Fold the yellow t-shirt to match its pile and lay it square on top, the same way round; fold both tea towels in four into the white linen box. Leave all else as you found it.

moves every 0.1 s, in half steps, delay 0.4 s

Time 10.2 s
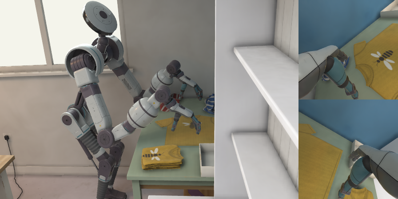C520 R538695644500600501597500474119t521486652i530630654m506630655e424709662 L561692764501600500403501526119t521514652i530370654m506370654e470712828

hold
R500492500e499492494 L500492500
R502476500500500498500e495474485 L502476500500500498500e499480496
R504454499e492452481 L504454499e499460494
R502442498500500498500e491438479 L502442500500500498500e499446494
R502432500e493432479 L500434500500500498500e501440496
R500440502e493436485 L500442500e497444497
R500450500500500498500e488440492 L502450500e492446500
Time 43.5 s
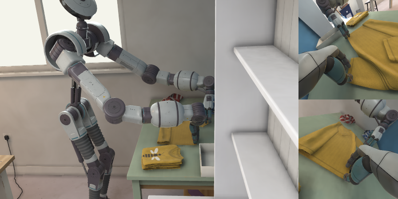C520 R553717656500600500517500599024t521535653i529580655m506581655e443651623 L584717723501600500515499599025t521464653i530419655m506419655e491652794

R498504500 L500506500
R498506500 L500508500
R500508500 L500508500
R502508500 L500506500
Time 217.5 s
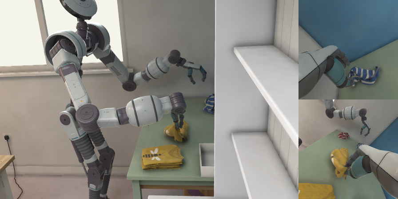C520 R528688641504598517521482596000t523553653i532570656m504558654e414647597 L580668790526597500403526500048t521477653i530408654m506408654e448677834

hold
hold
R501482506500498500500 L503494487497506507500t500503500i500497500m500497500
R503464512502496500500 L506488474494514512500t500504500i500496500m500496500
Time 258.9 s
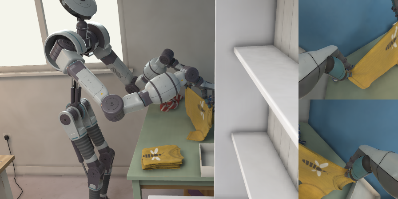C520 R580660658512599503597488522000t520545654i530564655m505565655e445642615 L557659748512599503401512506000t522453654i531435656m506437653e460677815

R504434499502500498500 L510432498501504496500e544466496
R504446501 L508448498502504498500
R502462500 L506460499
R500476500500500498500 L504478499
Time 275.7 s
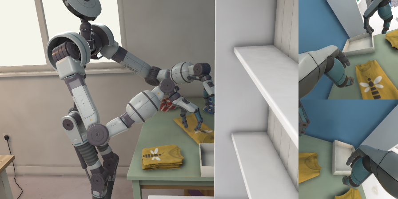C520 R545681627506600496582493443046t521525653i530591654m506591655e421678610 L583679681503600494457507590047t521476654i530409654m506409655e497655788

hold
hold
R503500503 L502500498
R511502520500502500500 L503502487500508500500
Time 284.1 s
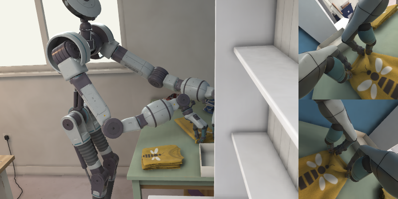C520 R561719656501600501565500424000t519543654i525565655m505563655e435682637 L587719663501600500516500599001t522457653i532436655m505436655e505646749

hold
hold
hold
L500510502
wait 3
R498506498 L500506502
R498484498496502501500 L501486504498500500500
R496460501494502501500 L501462506496500501500
R497430507494500499500 L501432512494498499500
R493416514492498500500 L497416521494498499500
R491412523489498498500e524484497 L493414530491496498500
R491416531489496498500e526484498 L492416537489496498500
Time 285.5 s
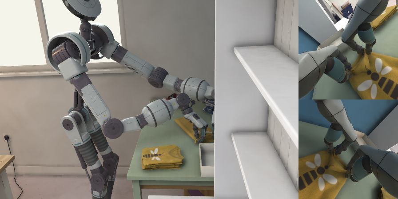C520 R561716656500600499565499424000t519543654i525565655m505563655e436682637 L587715663501600499516501599000t522457653i532436655m505436655e505647752

R491418535489494498500e530484504 L491416543489494498500
R491416535491494498500e530482507 L491414543489494498500
R489416531491494498500e530480504 L489416541489494498500
R489416523491492498500e530478497 L488414536489492498500
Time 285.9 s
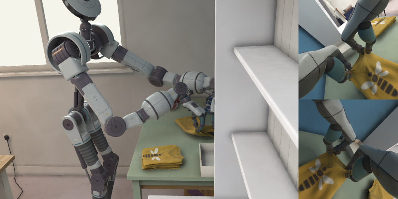C520 R559697660503600492566492426000t519543654i525565655m505563655e440679636 L586697668503600493514506599000t522457653i532436655m505436655e504649765

R487416517489490498500e529478493 L487414532491488498500
R489414515489488498500e530476489 L489412531491488498500
R490412512491486498500e532472487 L488408529491488496500
R490410510491486498500e534470486 L486408528489486496500
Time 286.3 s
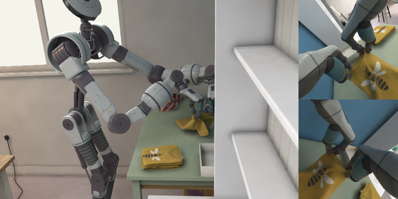C520 R558679666506599486570486430000t519544654i525565655m505563655e446675636 L584679675506599486509514599000t522457653i532436655m505436655e503650778

R490412508491486498500e534470486 L483410524489486496500
R487412507491486498500e531468485 L480410521491484496500
R484412500491482496500e525468476 L476410512493480495500
R477412491493478495500e517470465 L470412503493476497500
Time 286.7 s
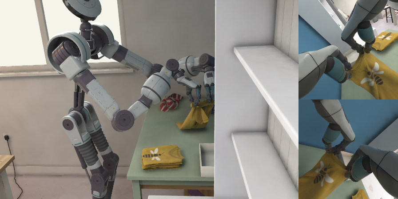C520 R556660669510597479576479438000t519544654i525565655m505563655e452670634 L581660681510597480500520598000t522457653i532436655m505436655e502649788

R473418479495474497500 L462416494493476497500
R470418468495474497500 L458416487495474495500
R468422460495474497500 L455420481495474495500
R469426452495474497500 L450426478495474495500
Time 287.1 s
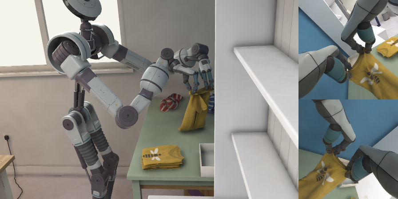C520 R553641669516595475582473450000t520544654i525565655m505563655e458663628 L576641683516596476487526596000t521457653i532436655m505436655e501648794

R469432445495472497500e483476434 L447432473495472495500
R470438439495470495500e473478426 L445440467495470495500
R473450434497470497500 L448450459497468495500
R476464432500468498500 L449462454499468496500
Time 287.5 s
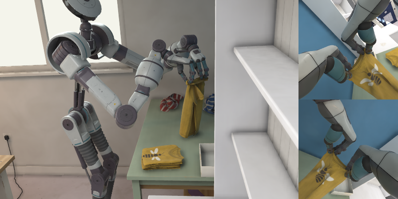C520 R547624661524594475590469468000t520544654i525566655m505563655e457658618 L567624679524594476471531590000t521457653i532436655m505436655e501647795

R479470427500466500500 L449466446500466498500
R478472421500466500500 L448472440500466498500
R477476415500466498500 L448474432502466498500
R476480413500466498500 L447478428502466498500
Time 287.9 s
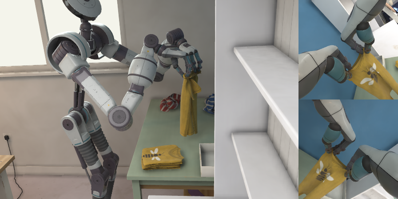C520 R541613649532592478593466490000t521544654i525566655m505563655e450655603 L556613672532592479452535581000t521457653i532436655m505436655e504647786

R476486411502466498500 L446484422502466498500e522464405
R478492411502466500500 L446490422502466498500e537432426
R480500410502468500500 L447494422502468498500e547404436
R482504412502470502500 L451500421502470500500i497521491e544396433
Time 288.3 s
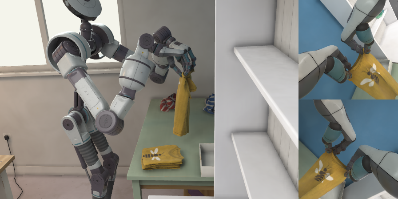C520 R537607633537592486593465514000t521545654i525566655m505563655e437653589 L545607658537592487434536566000t520457653i532437655m505436655e507645766

R485504417502474502500 L459504425500474500500e533402429
R488502427502478500500 L464502432500478500500t505468488e524412433
R491506441500482500500m502488494 L471504445500482502500i499521490m501512494e515428441
R492504457500486502500i504476490 L478500458500488500500i500522490e508442453
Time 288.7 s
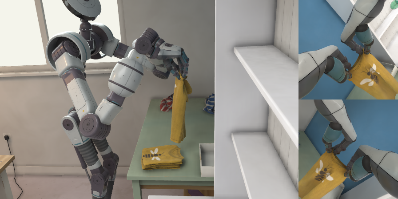C520 R532606615540592495587464535000t522545654i525566655m505563655e421651578 L534606642540592497421536549000t520457653i531437655m505436655e515628751

R496502474500492502500 L487500478500494500500t506467487e503468475
Rm501488493 Le500490492
Lt506467487
hold
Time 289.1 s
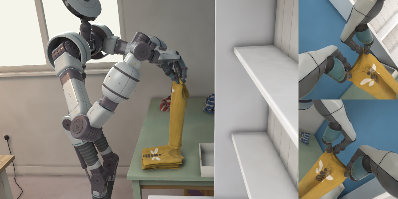C520 R529606603540592501581464547000t523545654i525567655m506563656e415649573 L528606630541591502415537537000t519457653i530437655m504436655e519612739

hold
hold
hold
hold
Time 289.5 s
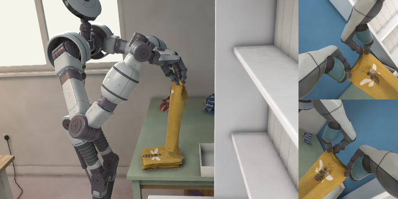C520 R529606602540592502580464548000t523545654i526567656m505562655e414649573 L528606629541591503415537536000t519457653i528437655m504437655e519610738

hold
hold
hold
hold
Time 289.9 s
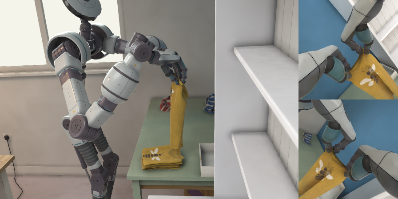C520 R529606602540592502580464548000t523545654i526567656m505562655e414649573 L527607629541591503415537537000t519457653i528437655m504437655e519610738

hold
hold
hold
hold
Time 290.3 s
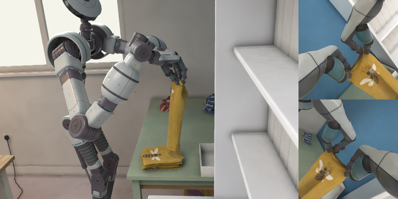C520 R529606602540592502580464548000t523545654i526567656m505562655e414649573 L527607629541591502415537537000t519457653i528437655m504437655e519610738

hold
hold
hold
hold
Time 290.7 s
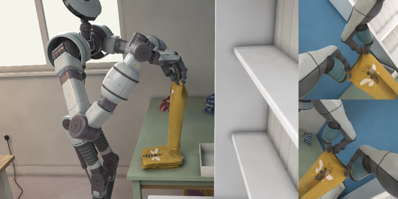C520 R529606602540592502580464548000t523545654i526567656m505562655e414649573 L527607629541591502415537537000t519457653i528437655m504437655e519610738

hold
hold
hold
hold
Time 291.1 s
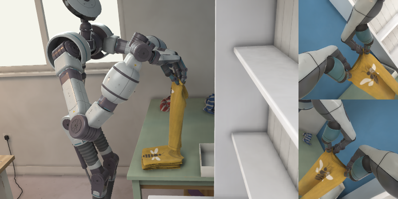C520 R529606602540592502580464548000t523545654i526567656m505562655e414649573 L527607629541591502415537537000t519457653i528437655m504437655e519610738

hold
hold
hold
hold
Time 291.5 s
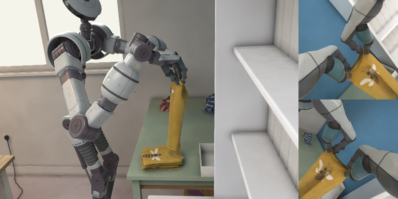C520 R529606602540592502580464548000t523545654i526567656m505562655e414649573 L527607629541591502415537537000t519457653i528437655m504437655e519610738

hold
hold
B496500500
B487501500
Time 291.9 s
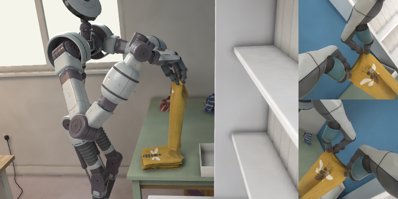C520 R529606602540592502580464548000t523545654i526567656m505562655e414649573 L527607629541591502415537537000t519457653i528437655m504437655e519610738

B475503500
B462505500
B450505500
R489492505500500498500 B442506500
R492496502 L492496502500500500500 B437507500
B435507499
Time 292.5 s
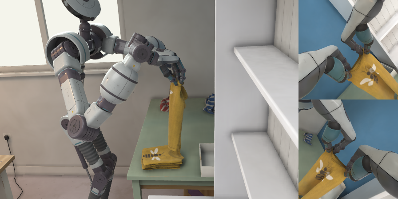C520 R524607604539592502581465547000t523545654i526567656m505563655e406649576 L523608631540592503414536537000t519457653i528437655m504437655e510611741

B435507500
B439506500
B445506500
B453505500
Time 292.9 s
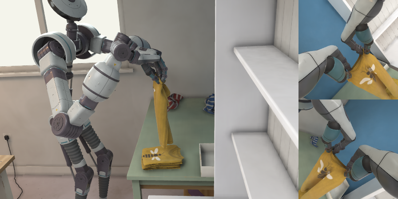C520 R499606613540592502580464548000t523545654i526567656m505563655e381649585 L498606640540591503414537537000t519457653i528437655m504437655e486611750

L506504499 B463504500
B476503500
B489501500
hold
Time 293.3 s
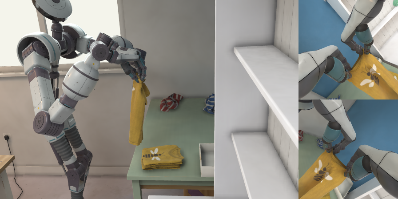C520 R475606622540591502580464547000t523545654i526567656m505563655e359649594 L473606649541591502415537537000t519457653i528437655m504437655e464610759

hold
hold
hold
hold
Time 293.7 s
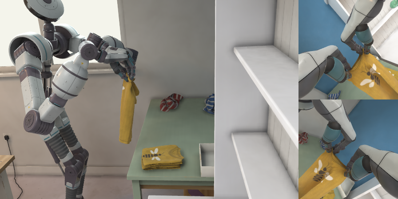C520 R466606626540591502580464547000t523545654i526567656m505563655e352649596 L465606653541591502415537537000t519457653i528437655m504437655e457611761

hold
hold
hold
hold
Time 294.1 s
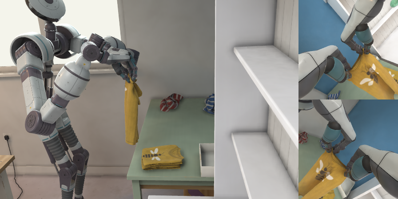C520 R468606625540592502580464547000t523545654i526567656m505563655e353649596 L467607652540592503414536537000t519457653i528437655m504437655e458610761

hold
hold
L498500500
hold
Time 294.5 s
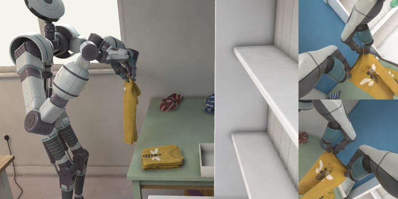C520 R468606625540592502580464547000t523545654i526567656m505563655e353649596 L466607652540592503414536537000t519457653i528437655m504437655e458611761

hold
hold
R500500500
hold
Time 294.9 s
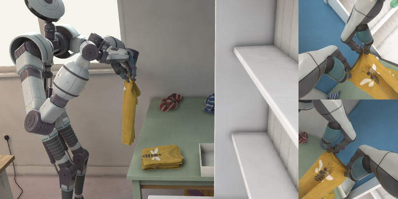C520 R467606625540592502580464547000t523545654i526567656m505563655e353649596 L466607652540592503414537537000t519457653i528437655m504437655e457611761

hold
hold
hold
hold
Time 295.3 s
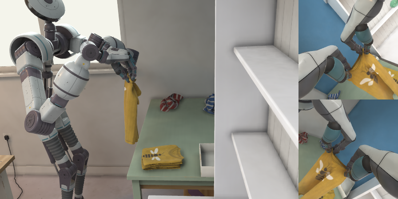C520 R468606625540592502580464547000t523545654i526567656m505563655e353649596 L466607652540592503414537537000t519457653i528437655m504437655e458611761

hold
hold
hold
hold
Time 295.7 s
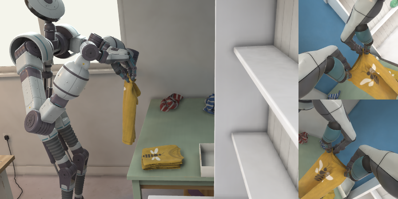C520 R468606625540592502580464547000t523545654i526567656m505563655e353649596 L466607652540592503414537537000t519457653i528437655m504437655e458611761

hold
hold
R490500521500502500500 L493500522500502500500e510486524
R481502543500504500500 L485502544500504500500e520470551
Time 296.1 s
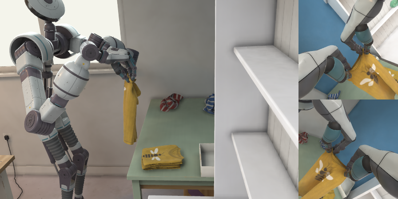C520 R468606625540592502580464547000t523545654i526567656m505563655e353649596 L466607652540592503414537537000t519457653i528437655m504437655e458611761

R474506565500504500500 L478506566500506500500e525456574
R472510576500506500500 L475510579500506502500e524448587
R471516580500506502500 L476516583500506502500e519456592
R471522578500506502500 L477522581501506504500e510484588
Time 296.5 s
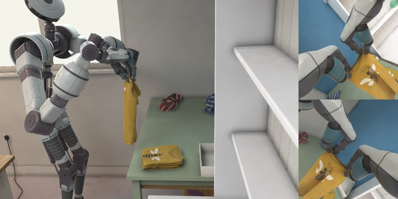C520 R466607628540592502581464547000t523545654i526567656m505563655e352650597 L465607654540591502415537537000t519457653i528437655m504437655e460608766

R472530578500506502500 L481528578501506504500e501512586
R476534577500508500500 L485532577501508504500e495524587
R480538576500508500500 L489538578500508502500e490526592
R482546576500506502500 L490546576500508502500e486530593
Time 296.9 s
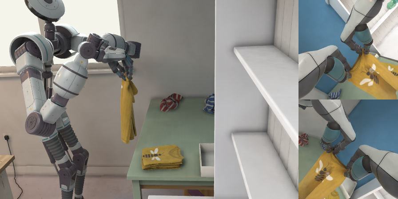C520 R461609643540592500583464543000t523545654i526567656m505563655e352655601 L460610670541591500417537541000t519457653i528437655m504437655e463600784

R485552569500506502500 L493552569500506502500e481530590
R487558562500506502500 L496560562503506503500e475532590
R490566554500506502500 L496568554503506503500e472532586
R491568549500506500500 L497570550500506502500e469532583
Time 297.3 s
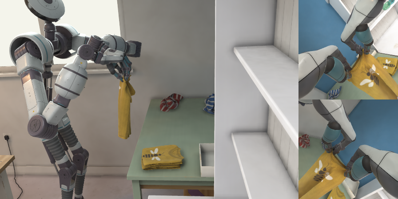C520 R456617660539592498585464538000t523545654i526567656m505563655e352662607 L457617686540592498419536546000t519457653i528437655m504437655e462606804

R493566543500506500500 L499568543500506502500e470530575
R496556536500504500500 L502558534e473526561
R499546525500504500500 L504546526500504500500e476518548
R500540516 L502540518e480514537
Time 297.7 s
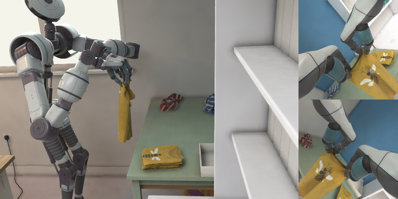C520 R454630672538592497587466534000t522545654i526567656m505563655e347671616 L456630699538592497420535550000t519457653i528437655m504437655e456613822

R500522508500502502500 L502522510e489508523
R500506502
R500502500500500500500
hold
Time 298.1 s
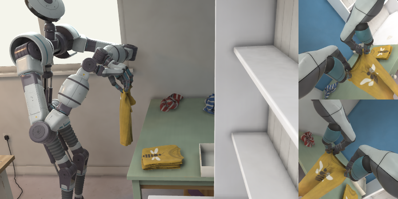C520 R453642679538593495589466531000t522545654i526567656m505563655e342677622 L457642706538592495422534552000t519457653i528437655m504437655e451617832

hold
hold
L500500500
Le490526502
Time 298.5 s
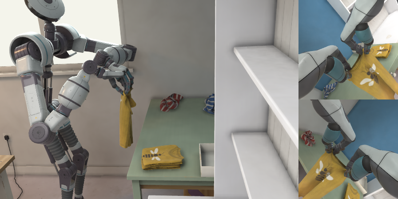C520 R453644680537593495589466531000t522545654i526567656m505563655e342677622 L457644707538593495422534552000t519457653i528437655m504437655e450617833

Le482550500
Le475566497
L500500502500500500500e474564496
Le474558494
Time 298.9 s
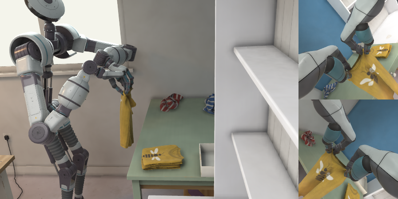C520 R453644680537593495589466531000t522545654i526567656m505563655e342677622 L457644707538593495422534552000t519457653i528437655m504437655e450618833

Le474560492
L500502500500500500500e471558490
Le471558488
Le473550488
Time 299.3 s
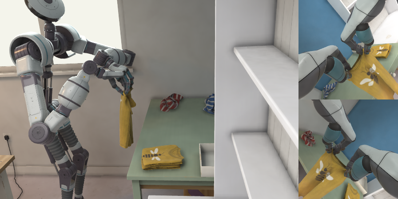C520 R453644680537593495589466531000t522545654i526567656m505563655e342677622 L457643707537593495422534553000t519457653i528437655m504437655e445631832

hold
hold
hold
hold
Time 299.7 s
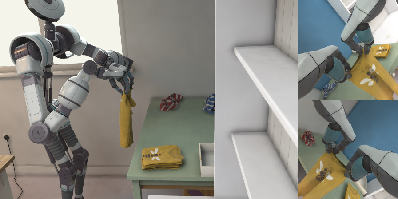C520 R453644680537593495589466531000t522545654i526567656m505563655e342677622 L457644707537593495422534553000t519457653i528437655m504437655e439643829

hold
hold
hold
R498520498 L498520500
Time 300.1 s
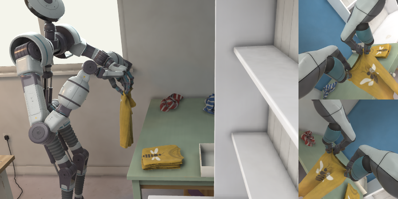C520 R453644680537593495589466531000t522545654i526567656m505563655e342677622 L457644707537593495422534553000t519457653i528437655m504437655e438644829

R496544499 L496544501
R494566499 L492564502
R494570501 L492570502
R496578501 L494578501
R498582500 L496582501e467526526
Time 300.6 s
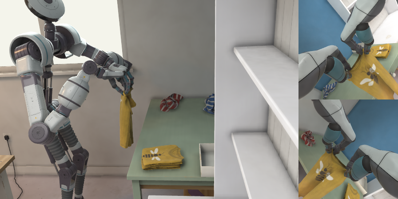C520 R453646680537593495589466531000t522545654i526567656m505563655e338678622 L457647707537593495422534553000t519457653i528437655m504437655e436646830

R498584498 L498584500e468522524
R498584498 L500586500e468522522
R500584500 L500586500500500498500e466522520
R502586500500500498500 L500584500e467522518
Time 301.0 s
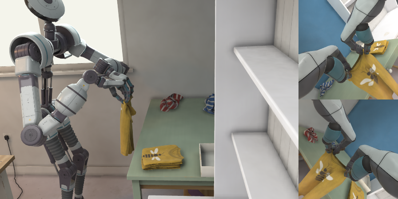C520 R452662680537593495589466531000t522545654i526567656m505563655e325681625 L455662707537593495422534553000t519457653i528437655m504437655e429652835

R502584502 L502584502e469522515
R504584499500500498500 L504586501500500498500e472522512
R508582498 L508584498e474520510
R512580497500500498500 L512582497e477518505
